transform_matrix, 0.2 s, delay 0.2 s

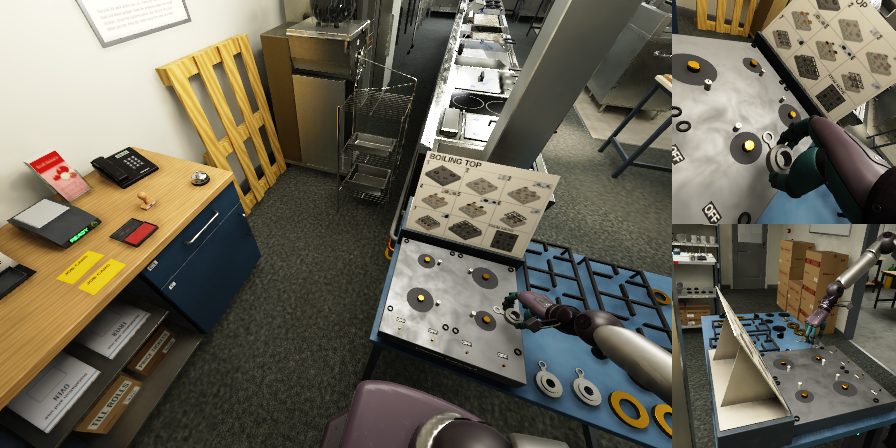R 484 -205 133, 0 -1 -100, 92 39 0, 37, tips 16 20 124, 25 72 125, 6 73 125, -10 43 56, -22 42 51. Base. Camera 15 179 886, 62 23 -75, 35 -94 0
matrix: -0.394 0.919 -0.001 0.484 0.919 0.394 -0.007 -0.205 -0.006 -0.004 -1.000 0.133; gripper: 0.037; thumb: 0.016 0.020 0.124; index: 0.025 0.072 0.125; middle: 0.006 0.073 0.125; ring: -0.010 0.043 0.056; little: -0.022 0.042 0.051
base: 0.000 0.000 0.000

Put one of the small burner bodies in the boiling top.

matrix: -0.579 0.815 -0.004 0.480 0.815 0.579 0.002 -0.156 0.004 -0.002 -1.000 0.113; gripper: 0.022; thumb: 0.018 0.045 0.117; index: 0.023 0.059 0.123; middle: 0.006 0.061 0.121; ring: -0.010 0.042 0.056; little: -0.021 0.041 0.052
